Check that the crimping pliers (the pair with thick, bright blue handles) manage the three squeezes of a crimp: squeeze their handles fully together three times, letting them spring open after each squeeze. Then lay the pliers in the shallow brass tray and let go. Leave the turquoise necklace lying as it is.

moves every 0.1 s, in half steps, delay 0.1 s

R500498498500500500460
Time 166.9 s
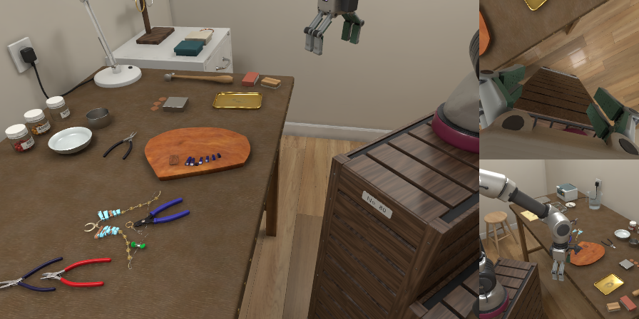C538 R556579463499600500585500553112

R491500488500494500460
R473502473500486500460
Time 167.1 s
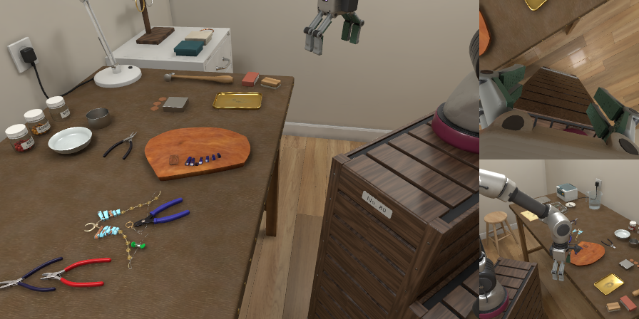C538 R555579462499600500584500554112

R452506452500478500500
R433510435500472500500
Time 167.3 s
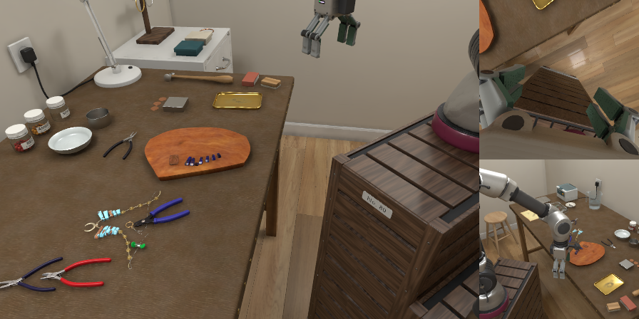C538 R552579459500600500582500558107

R423514424500466502467
R420514420498464502500
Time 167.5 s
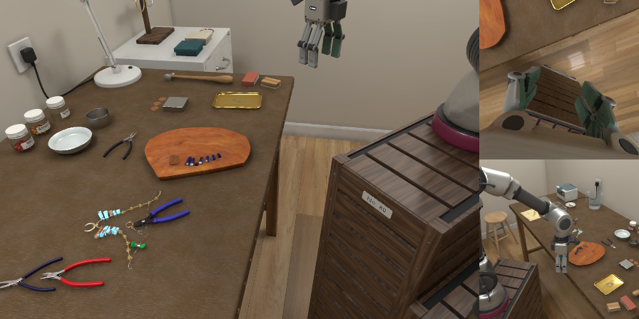C538 R545581452500600501575499566072

R420514420498466502500
R420514420498466502500
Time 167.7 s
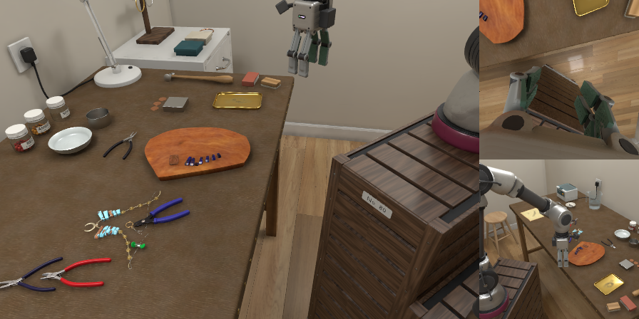C538 R536582444500600501566499575072

R420514420498464502500
R420516422498464502500
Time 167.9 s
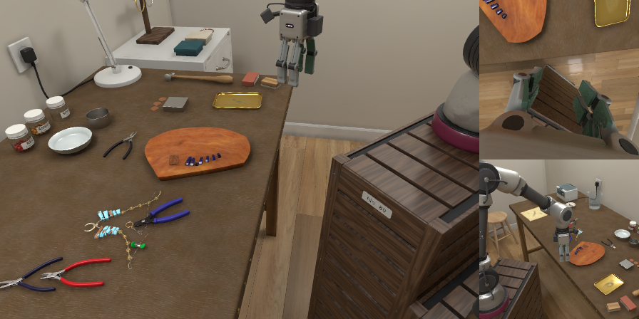C538 R526585434500600501553499585066

R420516422498466502500
R420516422498466502500
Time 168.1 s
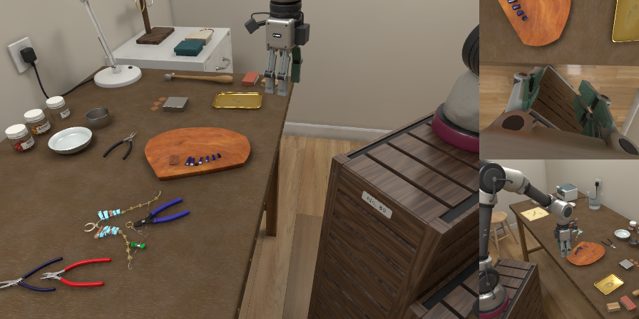C538 R520586428500600501545499589066

R420518422498466502500
R422520422498464502500
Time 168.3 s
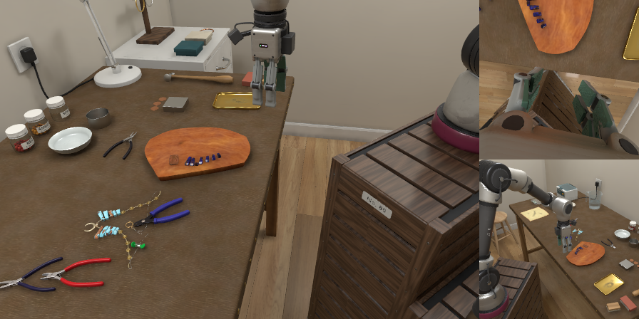C538 R512588420500600501534499594066

R422522422498464502500
R422522422498466502500
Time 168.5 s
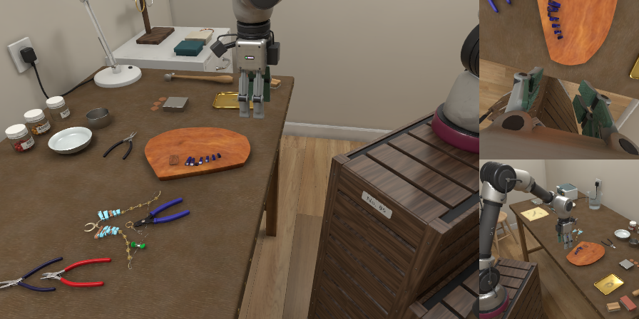C538 R501591410500600500519500598066

R422522422500466502500
R422522422500464502500
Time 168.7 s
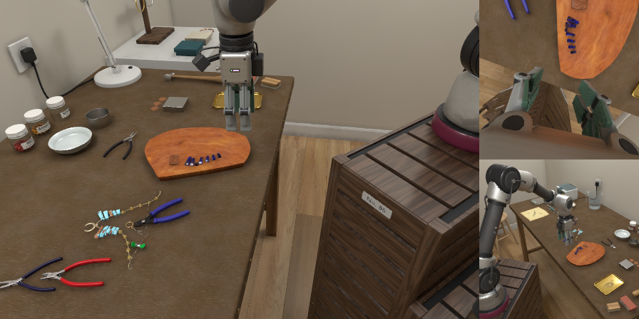C538 R493594402500600501507499600066

R422524422498464502500
R421528424498466502500
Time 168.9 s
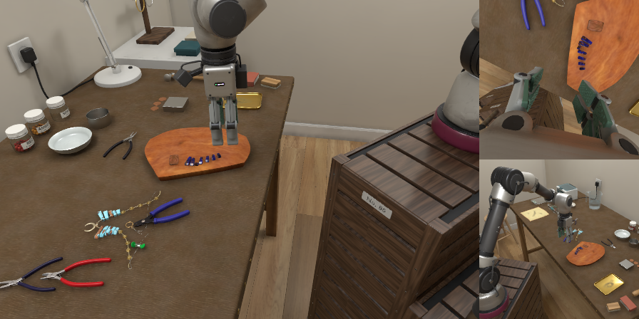C538 R487596396500600501497499600066

R421528424498466502500
R421528424498464502500
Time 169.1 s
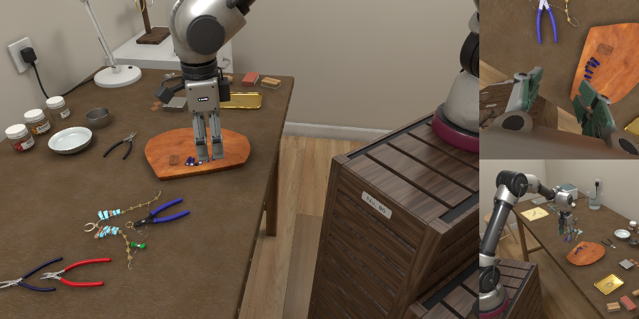C538 R479599388500600501485500599066

R429526433498464502500
R441524441500466502500
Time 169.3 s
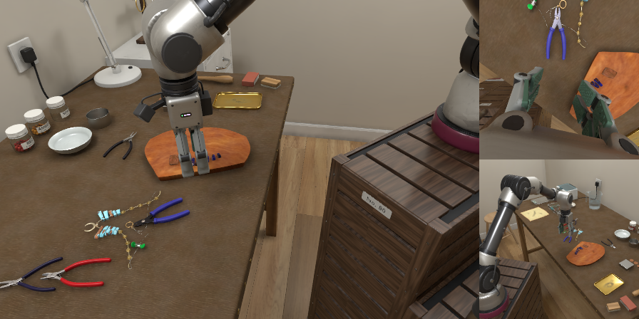C538 R471602380500600500472500596066

R454518456500470502500
R468512466498476502500
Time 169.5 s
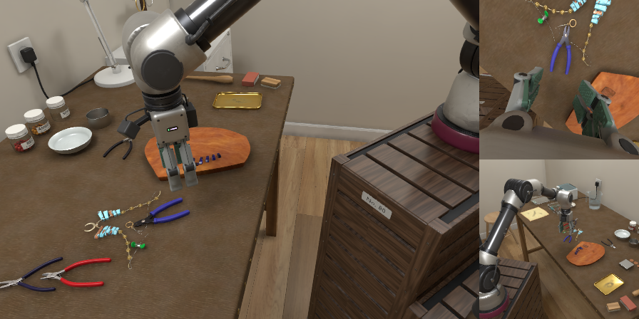C538 R465605374500600501461499592066

R481506481498486502500
R492500492
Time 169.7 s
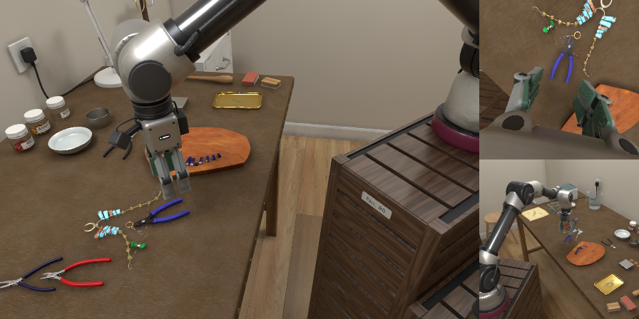C538 R462606371500600500454500589066

hold
hold
